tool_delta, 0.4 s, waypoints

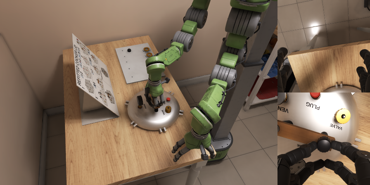R 54 841 736, 0 100 0, 56 0 -83, 22, tips 18 -18 147, 18 20 146, -18 7 142, -18 -6 142. L 195 792 419, 0 100 1, -100 0 -7, 126, tips 18 74 147, 18 -74 147, -18 -74 147, -18 74 147. Base. Camera 1730, -2 72 70, 100 3 0

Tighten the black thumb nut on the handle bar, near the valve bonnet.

R508486500500500605485t501511496i500486495m500499500r500501500 L500500500 B500500500
